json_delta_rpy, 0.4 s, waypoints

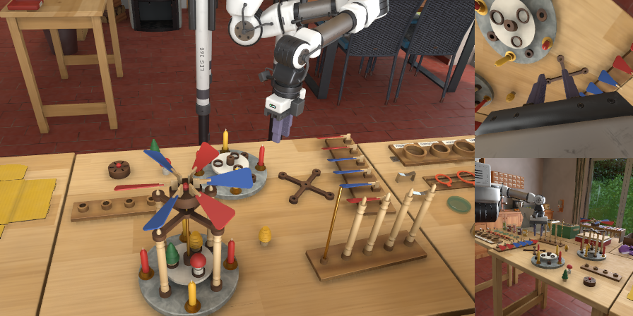R 600 93 149, 0 0 -100, -78 63 0, 32. Base. Camera 1460 -41 703, -80 2 -59, -1 100 5

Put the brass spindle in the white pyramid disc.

{"arm": {"position": {"x": 0.0, "y": 0.3, "z": -0.1}}, "base": {"forward": 4.4, "left": 71.7, "turn_left": -0.1}}
